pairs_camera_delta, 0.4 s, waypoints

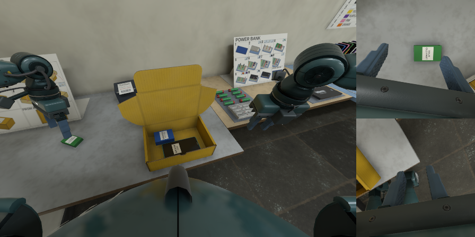R 261 24 390, 1 59 81, 100 1 -2, 35. L -420 38 421, -15 86 49, -87 -35 35, 88. Base. Head 0 46. Camera 438, 0 -70 -72

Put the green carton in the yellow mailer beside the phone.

R: position x=+0 y=+0 z=+0 | L: position x=-30 y=+6 z=+35 rotation rx=+0.3 ry=-8.6 rz=-8.1
